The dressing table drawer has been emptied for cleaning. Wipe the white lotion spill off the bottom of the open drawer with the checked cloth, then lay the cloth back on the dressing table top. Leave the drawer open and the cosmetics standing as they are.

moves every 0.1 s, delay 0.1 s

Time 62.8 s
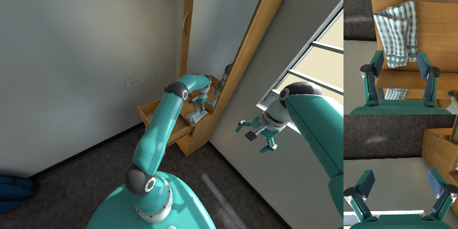C550 R575601300500600500446500584096e553544232 L546644391500600501445499584077e501570338

L490456494500500500520
L485464489
L482475487499500500509
L483484488
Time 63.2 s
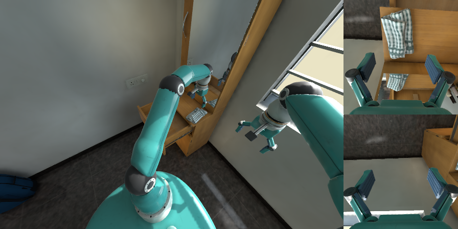C550 R575601300500600500446500584096e553544232 L541632388500600501445500584096e495559334

L486490491
L492494495
hold
hold
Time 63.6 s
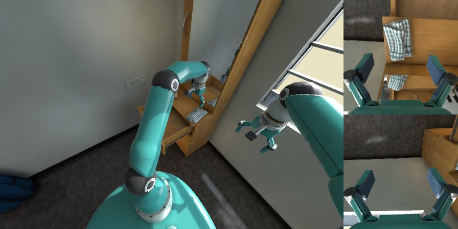C550 R575601300500600500446500584096e553544232 L537629385500600500445500584096e491555332

hold
hold
hold
hold
